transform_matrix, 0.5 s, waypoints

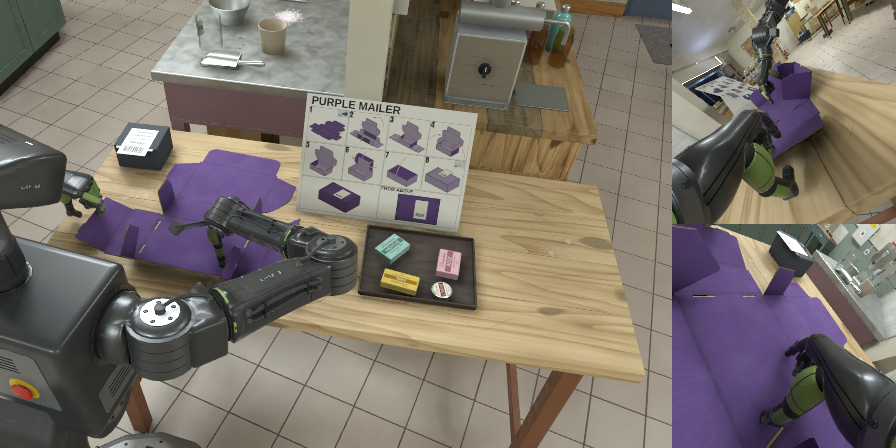R 493 -69 15, 2 0 -100, 82 57 2, 65, tips 17 -10 123, 15 98 126, 6 44 74, -10 40 66, -22 39 59. L 471 256 28, 2 -34 -94, -5 94 -34, 30, tips 15 -16 107, 16 -78 108, 6 -44 74, -10 -40 66, -21 -39 60. Base. Camera -376 -567 1051, 70 17 -70, 28 -96 5
right matrix: -0.570 0.821 0.017 0.493 0.822 0.570 0.003 -0.069 -0.007 0.016 -1.000 0.015; gripper: 0.065; thumb: 0.017 -0.010 0.123; index: 0.015 0.098 0.126; middle: 0.006 0.044 0.074; ring: -0.010 0.040 0.066; little: -0.022 0.039 0.059
left matrix: -0.999 -0.052 0.017 0.471 -0.054 0.939 -0.340 0.256 0.002 -0.340 -0.940 0.028; gripper: 0.030; thumb: 0.015 -0.016 0.107; index: 0.016 -0.078 0.108; middle: 0.006 -0.044 0.074; ring: -0.010 -0.040 0.066; little: -0.021 -0.039 0.060
base: 0.000 0.000 0.000

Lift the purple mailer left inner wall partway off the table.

right matrix: -0.571 0.821 -0.005 0.490 0.821 0.571 -0.011 -0.071 -0.006 -0.010 -1.000 0.002; gripper: 0.061; thumb: 0.018 -0.008 0.122; index: 0.017 0.092 0.127; little: -0.021 0.039 0.060
left matrix: -0.999 -0.052 0.013 0.472 -0.053 0.949 -0.312 0.220 0.003 -0.312 -0.950 0.013; gripper: 0.029; thumb: 0.015 -0.016 0.106; index: 0.016 -0.077 0.108; little: -0.021 -0.039 0.059
